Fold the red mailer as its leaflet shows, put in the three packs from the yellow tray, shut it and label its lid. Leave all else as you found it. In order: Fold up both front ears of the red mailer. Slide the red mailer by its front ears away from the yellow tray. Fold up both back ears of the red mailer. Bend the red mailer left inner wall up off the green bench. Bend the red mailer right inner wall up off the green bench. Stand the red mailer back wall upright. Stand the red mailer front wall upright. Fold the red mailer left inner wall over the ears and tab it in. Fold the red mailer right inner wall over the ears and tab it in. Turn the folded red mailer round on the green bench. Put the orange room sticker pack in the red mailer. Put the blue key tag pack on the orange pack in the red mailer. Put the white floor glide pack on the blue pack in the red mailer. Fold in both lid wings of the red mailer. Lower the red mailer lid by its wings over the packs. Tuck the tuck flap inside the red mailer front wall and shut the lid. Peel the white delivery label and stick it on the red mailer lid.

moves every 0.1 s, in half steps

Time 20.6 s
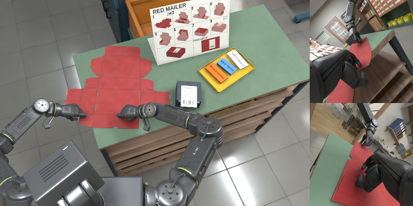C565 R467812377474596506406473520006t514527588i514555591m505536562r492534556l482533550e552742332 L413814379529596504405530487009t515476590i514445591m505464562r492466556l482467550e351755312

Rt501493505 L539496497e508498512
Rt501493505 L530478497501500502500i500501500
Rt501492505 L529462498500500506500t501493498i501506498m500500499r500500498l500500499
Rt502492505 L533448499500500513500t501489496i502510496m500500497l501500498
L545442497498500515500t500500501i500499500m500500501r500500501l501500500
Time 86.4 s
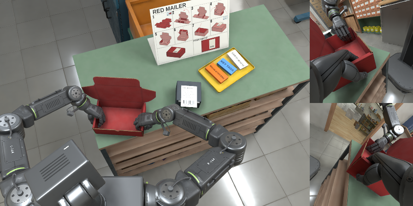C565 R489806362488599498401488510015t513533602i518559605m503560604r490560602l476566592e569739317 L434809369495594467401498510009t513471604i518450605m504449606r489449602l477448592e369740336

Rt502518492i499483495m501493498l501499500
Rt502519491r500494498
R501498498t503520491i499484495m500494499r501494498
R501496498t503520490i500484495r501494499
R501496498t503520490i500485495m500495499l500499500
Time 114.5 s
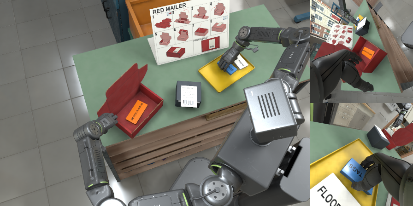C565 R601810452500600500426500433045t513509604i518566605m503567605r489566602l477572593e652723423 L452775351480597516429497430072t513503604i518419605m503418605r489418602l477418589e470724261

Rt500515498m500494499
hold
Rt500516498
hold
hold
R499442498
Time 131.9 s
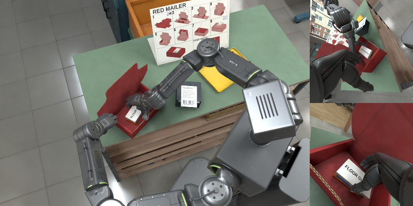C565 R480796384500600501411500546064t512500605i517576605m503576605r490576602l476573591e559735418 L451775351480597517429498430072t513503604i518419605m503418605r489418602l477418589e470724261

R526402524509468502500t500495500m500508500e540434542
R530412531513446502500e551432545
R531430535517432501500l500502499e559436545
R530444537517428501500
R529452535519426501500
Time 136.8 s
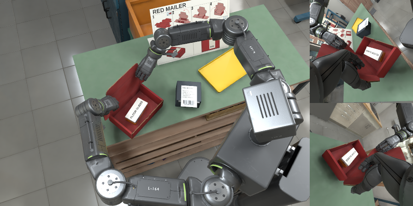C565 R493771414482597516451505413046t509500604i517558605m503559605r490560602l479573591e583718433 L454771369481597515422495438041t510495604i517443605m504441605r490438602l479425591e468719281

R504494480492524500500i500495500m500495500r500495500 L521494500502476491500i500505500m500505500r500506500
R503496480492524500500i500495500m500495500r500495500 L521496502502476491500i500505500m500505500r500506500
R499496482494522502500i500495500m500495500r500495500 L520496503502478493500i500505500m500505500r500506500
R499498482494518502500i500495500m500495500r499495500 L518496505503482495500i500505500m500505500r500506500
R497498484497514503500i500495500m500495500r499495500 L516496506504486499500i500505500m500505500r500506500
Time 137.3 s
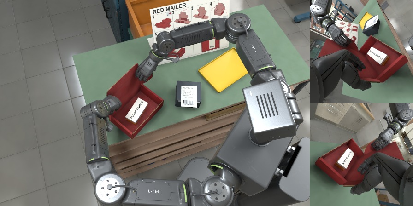C565 R493770410484598514437501422040t510499604i517551605m503551605r490552602l478570592e585716434 L458770370484598513434500425034t510496604i517451605m504448605r490447603l478427592e468718277

R497498484497512503500i500495500m500495500r500495500 L514498506504488499500i500505500m500505500r500506500
R497498488499510502500t502501500i500495500m500495500r500495500 L512498505502490499500i500505500m500505500r500506500
R497498490500508500500i500494500m500495500r500495500 L510498505502492499500i500505500m500505500r500506499
R498498492500506500500r500495500 L507498504500494500500m500505500r500506499
R498498494500506500500t501518501i500493496m500497498r500494500l500499500 L505498503500494500500t502481499i500507496m500503498r499506500l499500500
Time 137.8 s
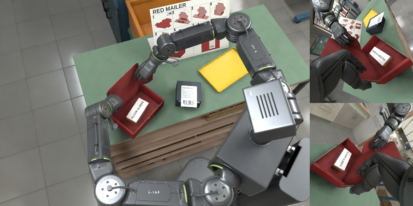C565 R492770408484598513432499427033t512498604i517544606m503544606r489545602l477571592e585715434 L460770371484598514439501421028t511497604i517457606m504456605r490456602l478427592e468717277

Rt502534498i499487492m500494496 L504498501t503466494i499514492m500505496l499501500
Rt503545492i499483489m501492494l500498500 Lt505455487i498518489m500507494l499502501
Ri499489493l500498500 Lt504465488i499512493
Rt503530486i498487494m501488497r500498500 Lt504471487i498515492m501509498r502508496
Ri498485492m500491499r500498500l500498500 Lt503471486i497518489m502510498l500500499
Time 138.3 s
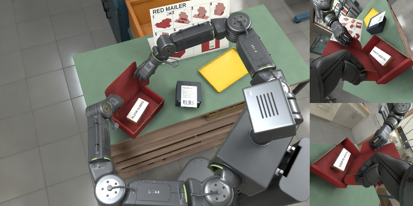C565 R492770408484598514430499428000t513524604i517534601m504536601r489540602l477568592e585714434 L460770371484598513440501420000t513475603i517465602m503462601r489460603l477428593e468717277

Rt503525488 Lt503470486m502510498l500499500
Rt503521491i498489493m500494497 Lt504467483l500499500
Rt504526489i498489493l500498500 Lt504465482r501504498l500501500
Rt505531486i498488492m501494496 Ll501500500
R503498497t505533485i498487491m501493496l500498500 L504496499
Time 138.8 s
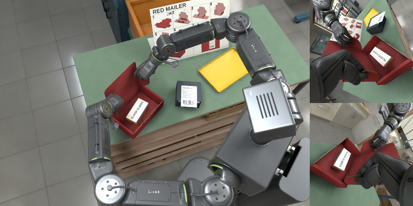C565 R491770408484598514430499428000t512522604i516531601m504534602r489539602l477566592e585714434 L460770371484598513440501420000t513476603i517467602m503465604r489462602l477429593e468717277

R505498496t506535483l500498500
Lm502508495
Rm501493495l500498500
L503498497
hold
Rm501492495l500498500 Lm502509494r501503499
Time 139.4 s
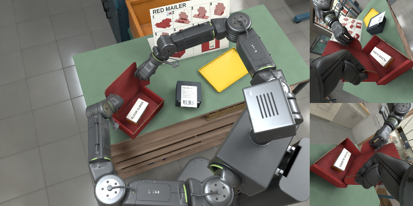C565 R492770408484598514430499428000t512522603i516531601m504534602r489539602l477563592e585714434 L461770371484598513440501420000t513476603i517467602m503465604r489462602l477427592e468717277

R501498496 L504498499502498499500
R502500485502502506500 L516498499505492503500
R505502474508502512500i498486490l500498500e502484499 L531502499511486507500
R514510469514504521500t506532486i498488491e513480502 L539508492518484518500
R523516470521506529500t504524491i499491494m501495497e525482505 L542514486526486526500i497517487r501500500
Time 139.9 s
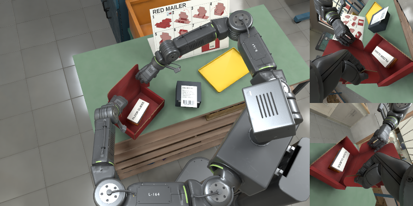C565 R493771404477595520429498430000t513522604i517531601m504533602r489538602l477560592e586712434 L464772371476595519447503415000t513476603i517467602m504466603r490464602l477427592e468716273

R529524473525504534500e529504508 L540522480530490531500
R532528474525500536500t504528489i498489493l500499500 L540526480531496533500i497518487r501503498
R531532476527496536500t504532486i498487491m501494496l500498500 L539532482529500533500
R528534481529496535500t505535484i497485489m501493495 L535534483529502533500
R527538486531494533500i497484489 L531536485529502535500
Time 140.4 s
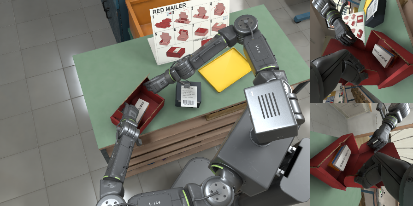C565 R498777400453580538431494428000t513522604i517531601m504533602r489538602l477559592e595720436 L472777367453580538447509416000t514476603i517466602m504466603r491466600l477427592e469720262

R526540488534492532500l500498500 L525540484528502538500t503466483i497520486r500499500
R524540491536490529500t504534484 L521542486524504539500
R521540494535488527500 L517542487520504538500t503467483r500501500
R520538496534488523500t503531486i497485489l500498500 L513540488517504535500
R516536499533488519500t502525491i498488492m501495497 L509538489514504533500
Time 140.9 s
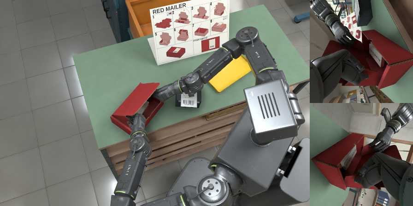C565 R503786398435556551438500422000t514522604i517532601m504532602r489538602l477557592e603736435 L476785365436557551442508419000t514476603i517466602m504466603r490466600l477427592e474740254

R515534502534490515500t502523492 L506538492512506534500
R511530503531490512500l500499500 L504534493509506531500
R509520502521494508500l500499500 L501524496504504522500
hold
L498506499
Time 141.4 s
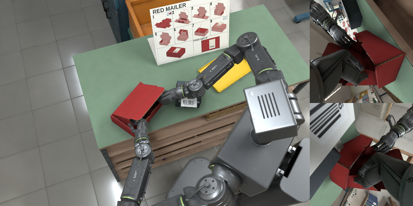C565 R504790399429542556442509419000t514522604i517532601m504532602r489538602l477555592e606742433 L477789364429543557438502421000t514476603i517466602m504466603r490466600l477427592e479749251

R502500499l500498500
hold
Lt501473489i497516490m501506496
L495504497t500491498i499506497m500502499
Rt501524492l500498500 L492504494t500501500i500499500m500499500r500499500
L491504492i500498501l500499500
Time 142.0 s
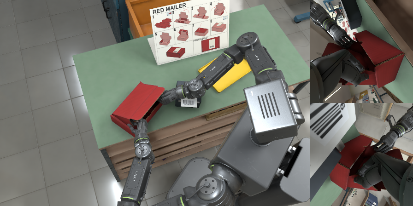C565 R504790399429542556442509419000t514521604i517531601m504532602r489538602l477554592e606742433 L476789364429543557438502422000t514478604i517467602m504466603r490466601l477427592e479749251

L491502492t500500499i500497501m500498500r500498500l500498499
Ri498488492l501498499 L491502492t501500499i500496501m500497500r500497500l500497499
L495500489t501504499i501491501m499491501r499494500l500497499e498494494
Re495494504 L511490480t500508501i500478502m499477502r499481501l500492497e500490485
Rt501527489i497485489m501494495 L530478468t499512501i501470499m500477502r498468501l499489496e503486476
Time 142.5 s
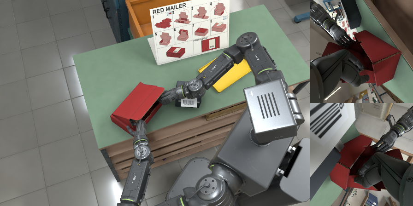C565 R504790399429542556442509419000t514522604i517532601m504532602r489538602l477551591e605742433 L476789361429543556438502421013t514482603i517458604m503455604r489458601l477423591e479748249

Rt501523492i498487491m501495496 L547468461t499511501i500476500m500480501r498474501l500491496e505482469
L546464457499498498500t499506500i500486500m501489500r500488500
L513464440494496487500t500501500i500496501r501498500l500496498
L475464422486492473500t500497500i500500501l500497498
L459454426475492459500t500496500i500501501l500499499
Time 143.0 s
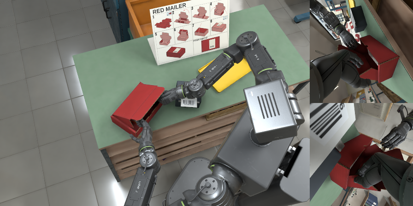C565 R504790399429542556442509419000t514522604i517531601m504532601r489538602l477551591e605742434 L482783352430547554440502420044t513491604i518434604m504435605r489434602l476414587e481739238

L466442448469494451500
L482428474464496448500l500501500
L492424494462500449500l500501500
L502422506459502447500
L508422514459504447500l500501500
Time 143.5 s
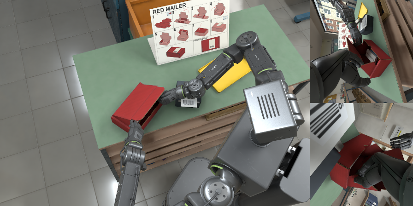C565 R504790399429542556442509419000t514522604i517531601m504532601r489538602l477551591e605742434 L477770342455583533444502417041t513488604i517434605m504435605r489434602l477419589e478719237

L527432536461504447500e463444580
L547448559462502451500l499501500
L562468582466500454500l499501500
Rt500523492i498486491 L571482594469500459500l499501501
L575492597472500462500l500501500e478486638
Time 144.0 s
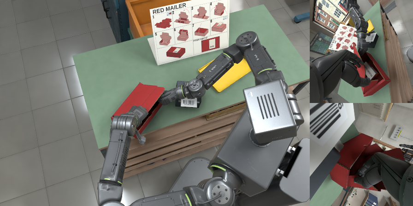C565 R504790399429542556442509419000t513522604i517531601m504532601r489538602l477551591e605742434 L487760355490599507443500418041t513488604i517434605m504435605r489434602l477424591e470710261

L573496591475500466500l500501500e489494633
L552496564484500475500l500502500
L529496533l500504501
Rt501526491i498486490m501495496 L511498507499500496500l500504501
Ll500505500
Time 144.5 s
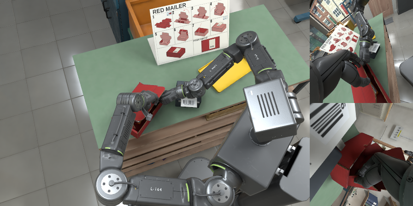C565 R504790399429543556442509419000t513521604i516531601m504532601r489538602l477551591e605742434 L498759368507600494443499418041t513488604i517434605m504435605r489434602l477427592e469709279

Rt501524491 Ll500504500
Ll500503500
hold
Ll500501500
L499500498
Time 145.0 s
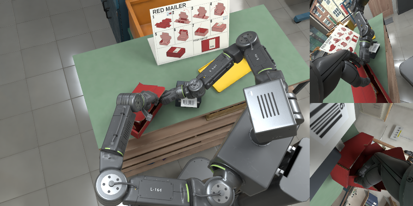C565 R504790399429543556442509419000t513521604i516531601m504531601r489538602l477551591e605742434 L498759367507600494443500418040t513488604i517434605m504435605r489434602l477432592e469709279

hold
L499500498
hold
hold
R503500503t500515496i499491494m500497498 L517504495500492500500
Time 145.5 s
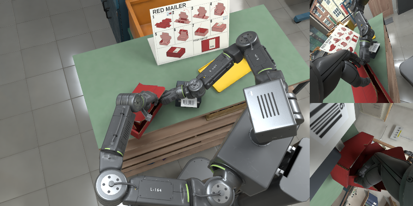C565 R504790399429543556442509419000t513521604i516531601m504531601r489538602l477551591e605742434 L497760367507600495443500418040t513487604i517434605m504435605r489434602l477432592e469709279

R506500507t500503500i500499499m500499500 L532510488500486500500
R509500508t500499500i500501500m500501500r500501500l500501500 L532516488
R509498510t500499500i500501501m500502500r500502500l500502500 L522520491500492500500
R507498510t500499500i500501501m500502500r500503500l500503500 L509516495
R509496510t500498500i500501501m500502500r500504500l500503500
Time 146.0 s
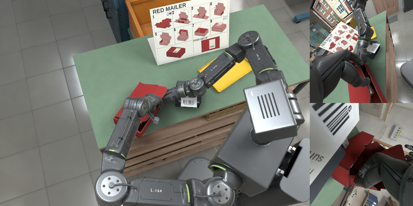C565 R506790401429543556442509419002t513519604i516534602m504534602r490539602l476553591e607741434 L502763366507600495449500414041t513487604i517434605m504434605r489434602l477432592e469709278

R524488495t500495500i501512502m499513503r500509500l500508500
R542476479t500491500i501524502m499522502r499518501l500512501
R553468468t500488500i501532499m498529502r500519500l500517501 Lm499501501
R556466471498500501500t500485500i501527500m499524501r500520500l501515500
R562470513485500500500t500484500i500522501m500520501r501519500l501513498
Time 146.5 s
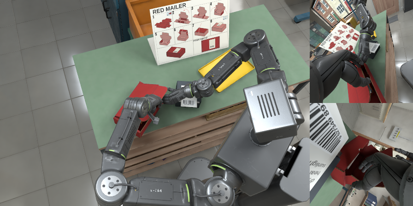C565 R514785397429543556442509419044t513507605i518564604m503563605r489561602l476572592e614739434 L502763366508600495449500414041t513487604i517434605m503434605r489434602l477432592e469709278

R564474562470502498500t500483499i500516502m501519501r500521500l501514495
R539470589457512490500t500488498i500516500m501519500r500521500l500513494 L502500499
R501464587453526481500i500511500m500516500 L506506498501500502500
R452462564454540472500i500507499m500509499r500508499 L517530489504500507500
R417468537459546466500i500504499r500504500e392458524 L529558477508500514500e500500494
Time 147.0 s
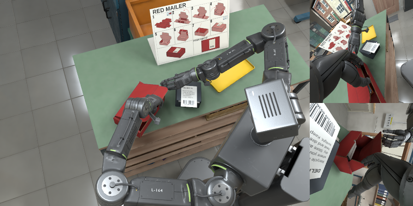C565 R521780411438561549434493425081t513490603i518586605m503588606r489587603l477587586e625728435 L503764366507600495449499414040t513487604i517434605m503436605r489434602l477432592e469710277

R392486503467550466500t500499500r500503500e347472520 L535580471515500523500
R379504478476552468500e318490504 L537590470519502528500m501499500
R373520458481550472500i500501500e305502483 L536592473522502533500
R372528448484550475500e309516461 L531590478523502535500m501499500
R373532444487548477500e315518440 L525584484525500534500
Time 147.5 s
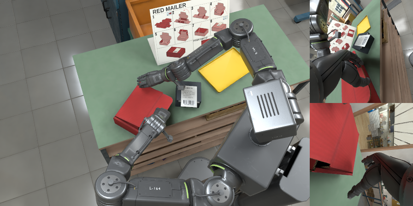C565 R494781410478584549408499460081t513489603i518590604m503589605r489590602l477588586e588725434 L510784361485598509449500414041t513487604i517434605m504434605r489434602l477432592e468715277

R380538442487546479500 L516574491522500533500
R412554449492536486500 L509548495517500522500
R449564461496524495500 L504522499
R479552477 Lm499500500
hold
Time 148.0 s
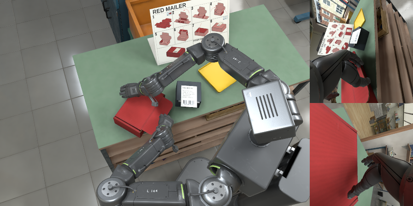C565 R477792401499589546402507484081t513489603i518589604m503589605r489590602l477588586e563732422 L511794360471594520449502414041t513487604i517434605m504434605r489434602l477432592e469729276

R501510496501502502500
hold
hold
R513508500503498503500
R523516501504496507500 L502500501
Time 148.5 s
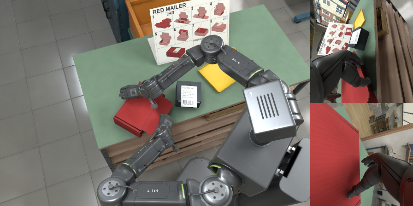C565 R477794400498588547401506485081t513489603i518589604m503589605r489590602l477588586e563733421 L511794360470593520448502414040t513487604i517434605m503434605r489434602l477432592e469729276

R523516501 L511502507501498502500
R518512499 L516506512501496502500
L516512512
Rt506501501 L508520506502498506500
Rt508500501 L503534503510500518500
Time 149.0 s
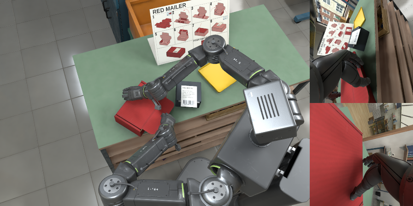C565 R479795400496587548402505483081t507489603i518589604m503589605r489590602l477588586e565734423 L513796361469593520450502413040t513487604i517434605m503436605r489434602l477432592e469732279

Rt509501501 L501546502518500532500m501498501
Rt511501501 L497552503524500539500
R503506503498500499500t512501501 L493550506527500542500m501497502
R503502503487500483500t513501501 L490536507525500541500
R503498503475500464500t514501501 L490516507523498537500e518544497
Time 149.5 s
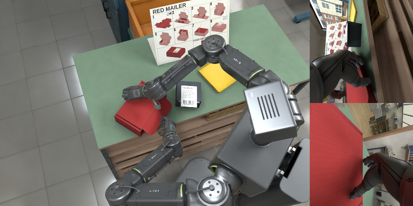C565 R480795400499588547402508483081t508490603i518589604m503589605r489590602l477588586e564734422 L511805363446577534449503414040t513487604i517434605m504436605r489434602l477432592e474748277

R499492504467502451500 L488496508522496531500m500496501
R494488502465500446500t511499500 L486482508520494525500m500496501
R490488503465500446500t500499500 L483470511519494522500m499496501
R489490505466500448500t493499500i502497501 L479464513518496520500
R491494505468500449500t492500500e428500427 L472464519520494517500
